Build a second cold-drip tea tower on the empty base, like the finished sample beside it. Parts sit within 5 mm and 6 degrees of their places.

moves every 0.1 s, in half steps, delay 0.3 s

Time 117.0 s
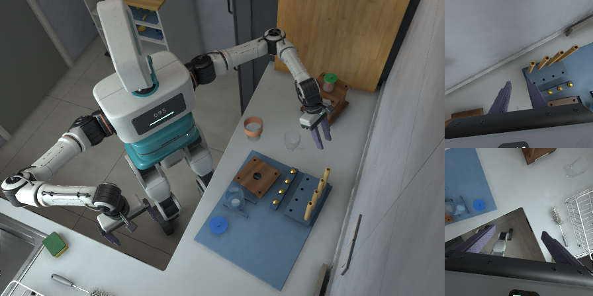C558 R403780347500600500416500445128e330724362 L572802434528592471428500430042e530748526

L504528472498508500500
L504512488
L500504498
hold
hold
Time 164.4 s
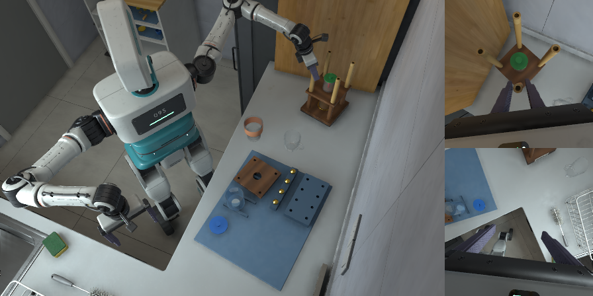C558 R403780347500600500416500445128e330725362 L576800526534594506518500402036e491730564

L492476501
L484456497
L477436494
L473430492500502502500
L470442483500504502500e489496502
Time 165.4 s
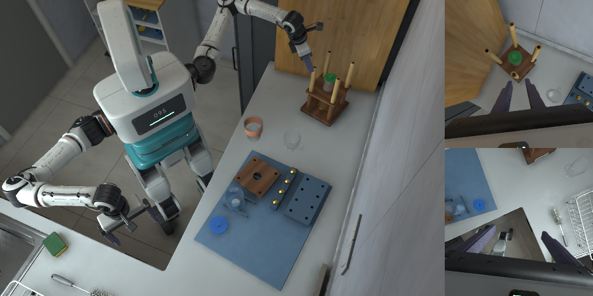C558 R403780347500600500416500445128e330725362 L566782519533594504514500401036e487727565

L452550417500524514500
L452552419500524512500
L450552421500524512500
L451552423500526512500e555530470
L451554423500526512500e558532465
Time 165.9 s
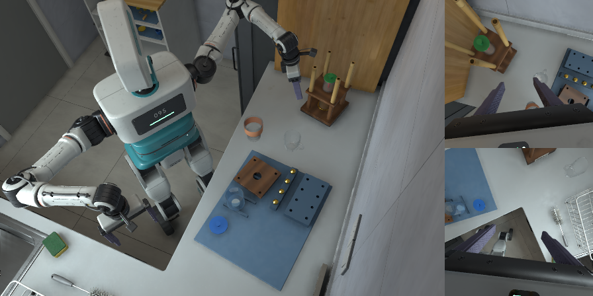C558 R403780347500600500416500445128e330725362 L553793497522598499494500400080e495728561

L451556425502526511500e559530459
L451556427503526509500e558534455
L451554425501526506500e557542450
L449554427499526504500e554552442
L449556429499524504500
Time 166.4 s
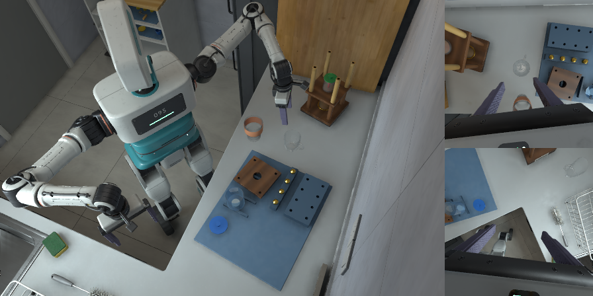C558 R403780347500600500416500445128e330725362 L539808476511599497470501405080e511735552

L450558429500524502500
L450560431500522502500
L450560433500520500500
L453564438500518500500
L456566444500516500500
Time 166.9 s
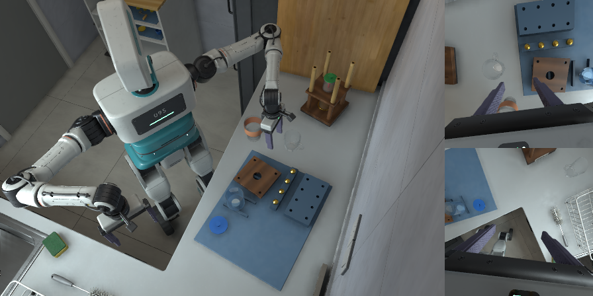C558 R403780347500600500416500445128e330725362 L525824456507600496449500414080e525749535

L464562456500512500500
L478552472500508502500
L490536486
L497516495
L500504500
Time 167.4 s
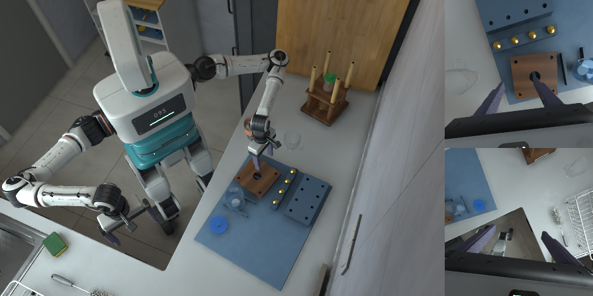C558 R403780347500600500416500445128e330725362 L513841441506600496437501423080e531766516

hold
hold
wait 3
L502520500
L504538501500502500500
L504546501
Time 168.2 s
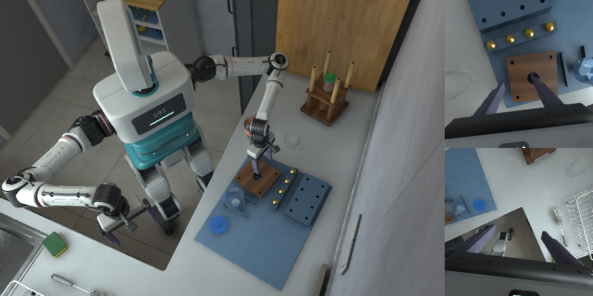C558 R403780347500600500416500445128e330725362 L513845440505600496436500423080e531769515

L502540498
L500524500
hold
hold
L500500500498500500460
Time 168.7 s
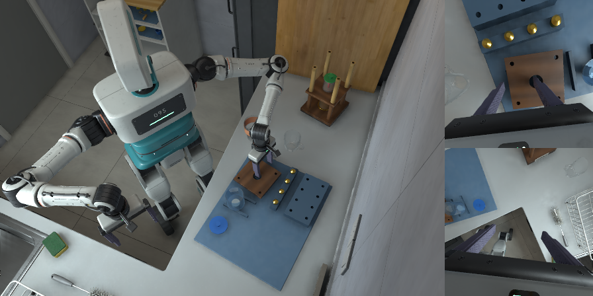C558 R403780347500600500416500445128e330725362 L514853440505600496435500424080e531771514

L500500500498500500460
L500500500500500500460
L500500500500500500460
L500500500500500500460
L500500500500500500490
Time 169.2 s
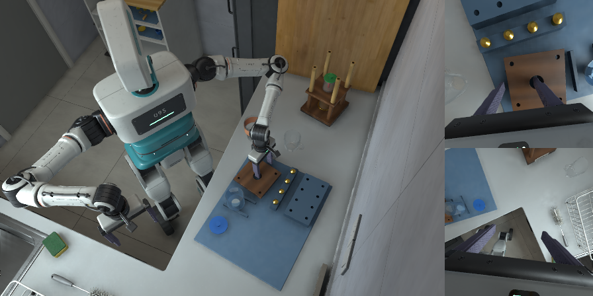C558 R403780347500600500416500445128e330725362 L514854440505600495435500424072e530772515

L500496500500500500490
L500478500500500500490
L500458498
L500448498
L500450500
L500468500
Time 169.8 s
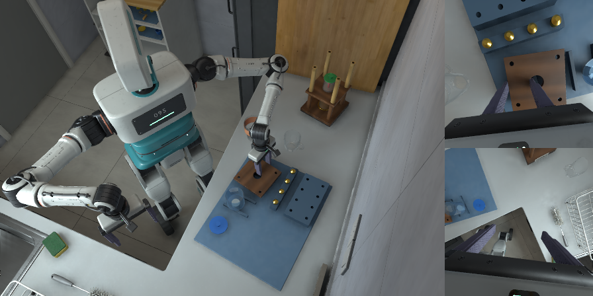C558 R403780347500600500416500445128e330725362 L514851440505600495435500424056e531771515

hold
hold
hold
hold
hold
L508490511500498500500
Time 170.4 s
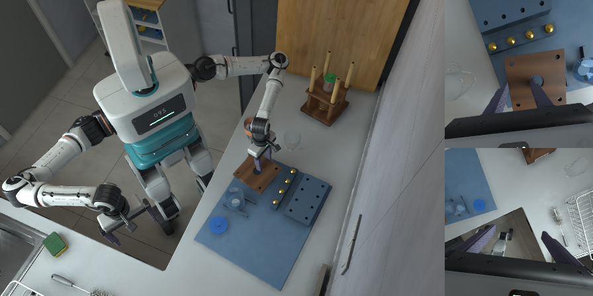C558 R403780347500600500416500445128e330725362 L514843440505600495435500424056e531768515

L518478525500494500500
L532462542500488500500
L542450557500482500500
L546442566500476500500
L546438570500472500500
L546436570500470500500
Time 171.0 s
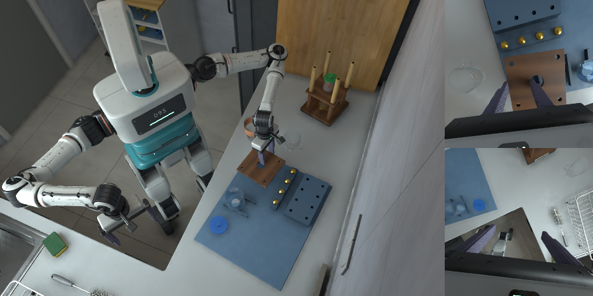C558 R403780347500600500416500445128e330725362 L519837447506600496441500420056e531763521

L544434570500468500500
L540432569500464500500
L537432571502462500500
L535434570502464500500
L534438568500464500500
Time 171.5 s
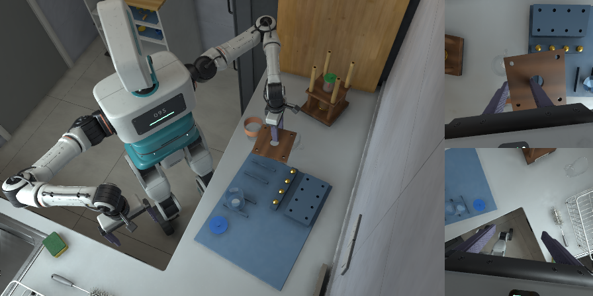C558 R403780347500600500416500445128e330725362 L531820466507600497465500406056e521744541

L530438566500464500500e451474539
L530438568500464500500e454482533
L530442568500464500500
L529444569502464500500
L529444571502462500500
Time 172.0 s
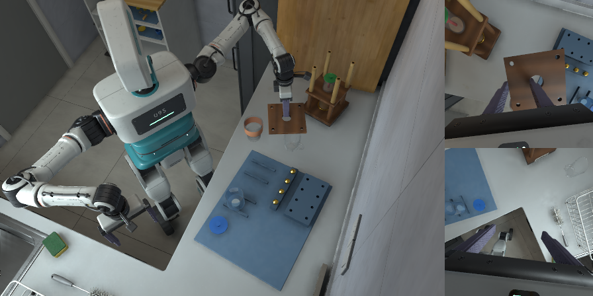C558 R403780347500600500416500445128e330725362 L540802485507600500500500400056e507732554

L530446576500462500500
L534448578500464500500
L537452583500464498500
L541458586502466498500
L545464586502466500500
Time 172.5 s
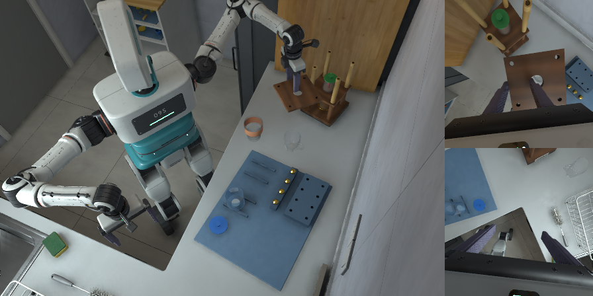C558 R403780347500600500416500445128e330725362 L549787505506600502535500406056e496727560

L549472587500468500500
L555480588500470498500
L558490584502474498500
L559500576502478498500
L552508557502484498500e528512488
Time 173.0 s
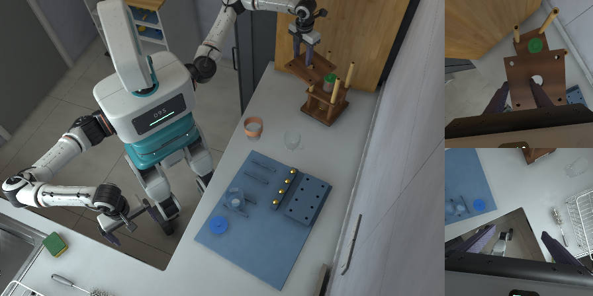C558 R403780347500600500416500445128e330725362 L561777529505600504563500422056e492723561

L539512537502490498500
L523508518
L509502506500498498500
hold
hold
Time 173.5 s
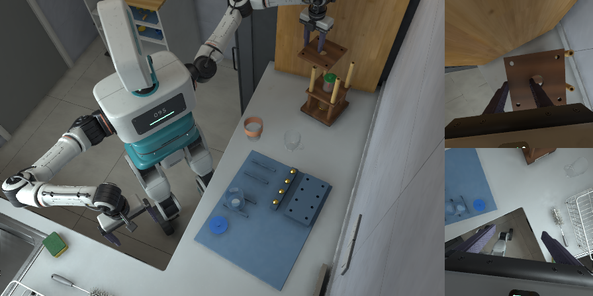C558 R403780347500600500416500445128e330725362 L574778545504600505575501433056e499724558

hold
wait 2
L514500486
L531502471
L545506457500500498500
L552512452498502498500
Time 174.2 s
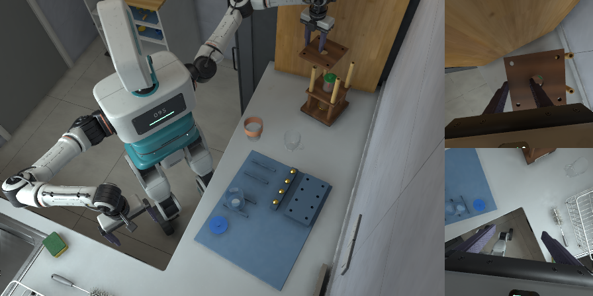C558 R403780347500600500416500445128e330725362 L574778545505600506575500434056e499725558

L536524465
L517532484
L505522495
L500512498
L500508500
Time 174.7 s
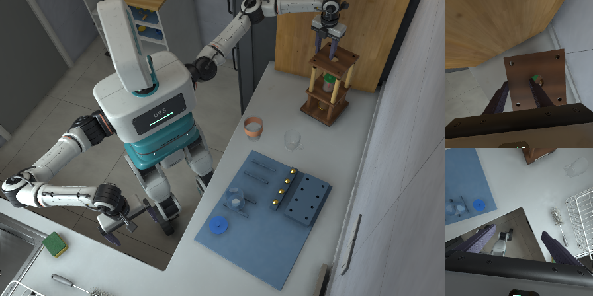C558 R403780347500600500416500445128e330725362 L585781535505600505574500433056e510728550

L500508500
hold
hold
hold
L500504500500500500518
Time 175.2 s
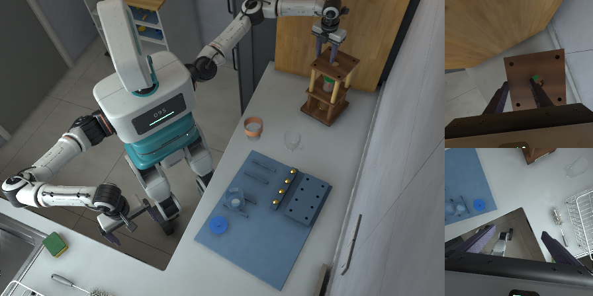C558 R403780347500600500416500445128e330725362 L585785535505600505574499433056e510729551

hold
hold
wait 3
L500490500
L500476500
L498458498
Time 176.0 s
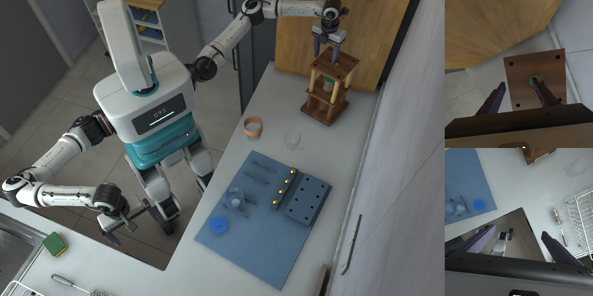C558 R403780347500600500416500445128e330725362 L585786535505600505574499433074e510729551

L495446493500502498500
L484450475502508498468
L469468451502514498500
L458494431503520496500e478480511
L454516420505524495500e473482514
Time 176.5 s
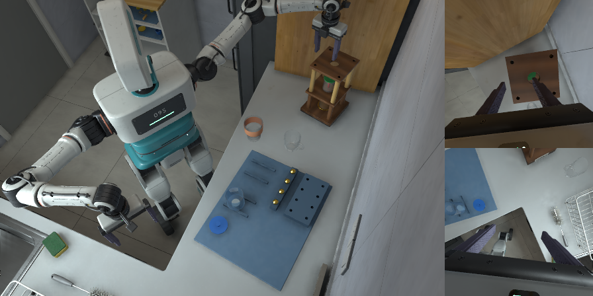C558 R403780347500600500416500445128e330725362 L584776533506600505574499432074e510727550

L450530417505528495500
L455538416503532492500
L458544418503534492500
L460546423503534492500
L461546425503534492500
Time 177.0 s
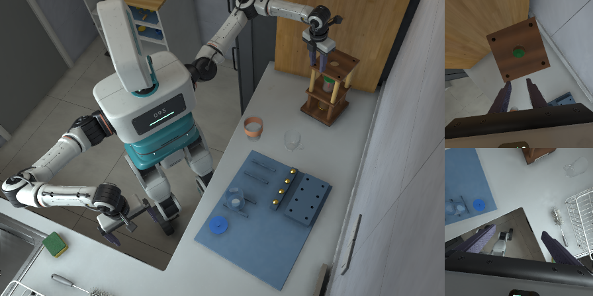C558 R403780347500600500416500445128e330725362 L573778513513599508557499418042e505723552

L465544428501534492500
L469546430501534492500
L469548430501536492500
L469548430501536492500
L470548432501536494500
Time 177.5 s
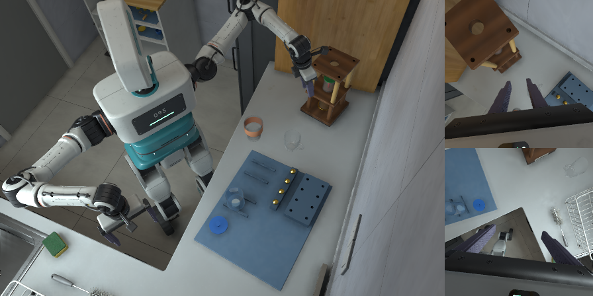C558 R403780347500600500416500445128e330725362 L562790493523597506527499404042e506724552

L470550432499534494500
L471552431497534491500
L471552431499536492500
L471554429499536494500
L471558427497536493500
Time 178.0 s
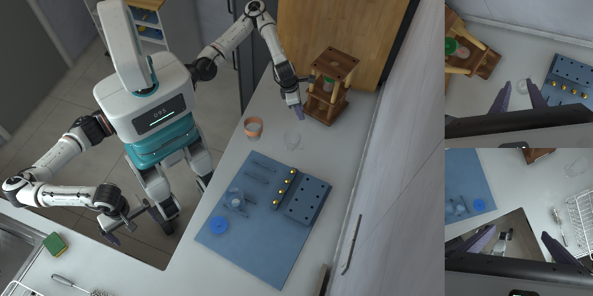C558 R403780347500600500416500445128e330725362 L554804474531595498494500400042e513730548

L471564427497534493500
L473566425497534495500
L476570423497532495500
L481572428497528495500
L484574435497526495500
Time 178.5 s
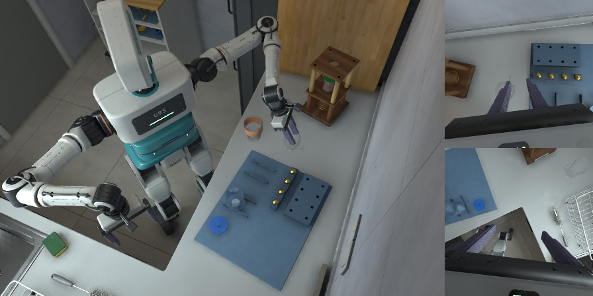C558 R403780347500600500416500445128e330725362 L546820454535593485461500408042e523743539

L492566446497520495500
L500552464498514498500
L505534481498508498500
L503516492
hold
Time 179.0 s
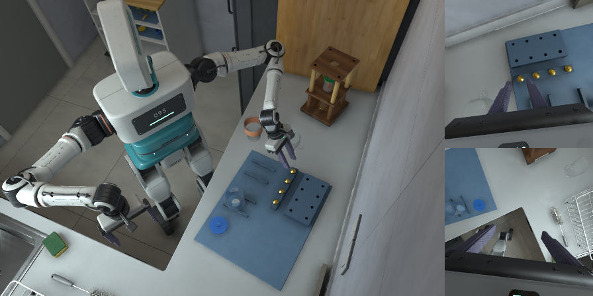C558 R403780347500600500416500445128e330725362 L542839436533591475441500420042e528763527

hold
L502500500
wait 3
L507514497
L513530494
L515536492502500500500
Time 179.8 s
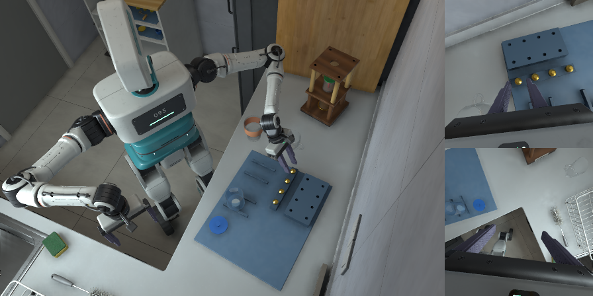C558 R403780347500600500416500445128e330725362 L543843434533591474439500421042e528766525

L513532492
L507520493
hold
hold
L500498502500500500460
